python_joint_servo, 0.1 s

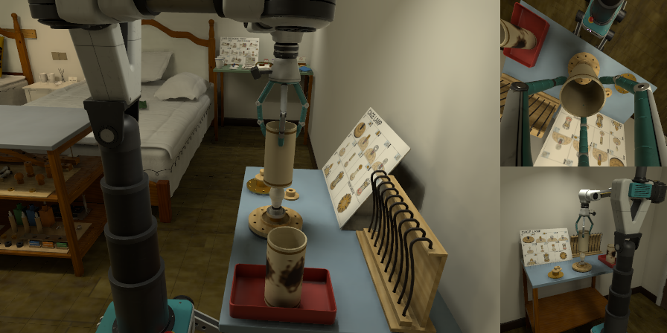R joints 92 21 -98 124 87 -83 15, 413 49 283, 0 0 -100, 4 100 0, 73, tips 0 -44 199, 36 21 199, -37 21 199. Torso joints 487. Base. Camera 338 -847 601, 0 91 -42, 100 2 2
arm.servo_j([1.601, 0.374, -1.719, 2.163, 1.517, -1.448, 0.265])
arm.gripper.move(0.073)
arm.move_thumb(0.000, -0.044, 0.199)
arm.move_index(0.036, 0.021, 0.199)
arm.move_middle(-0.037, 0.021, 0.199)
torso.move(0.487)
base.move(0.000, 0.000, 0.000)

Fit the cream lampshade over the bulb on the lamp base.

arm.servo_j([1.533, 0.345, -1.783, 2.090, 1.456, -1.402, 0.231])
arm.gripper.move(0.058)
arm.move_thumb(0.000, -0.025, 0.195)
arm.move_index(0.011, 0.004, 0.192)
arm.move_middle(-0.012, 0.006, 0.193)
torso.move(0.488)
